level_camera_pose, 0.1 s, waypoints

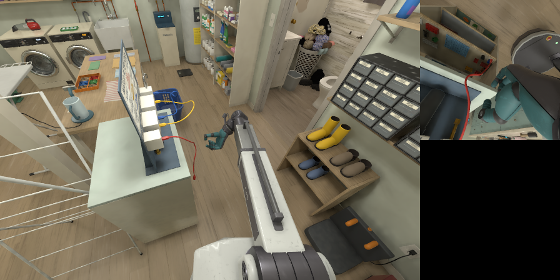R -30 685 579, -96 9 -25, 14 98 -17, 15, tips 17 24 104, 18 72 105, 6 36 86, -9 31 79, -18 32 70. Base. Head 0 49. Camera 1682, 0 75 66, 100 0 0
R492671395404509475514598483015t500500500i500500500m500500500r500500500l500500500 B500500500 E500500

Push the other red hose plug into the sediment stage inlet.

R493678395401505484510594467015r500500498l500501500 E501495
